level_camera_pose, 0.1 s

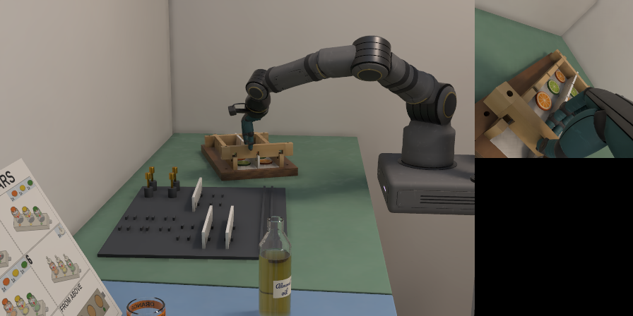R 31 442 1822, 4 100 2, -20 -2 98, 11, tips 12 27 104, 17 50 105, 3 51 105. Base. Camera 1370, 0 25 97, 100 1 0
R508610705504600502480498598011t500500500i500500500m500500500 B500500500

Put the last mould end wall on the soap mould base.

R508611705503600505480496598000t502516495i500489496m500497499
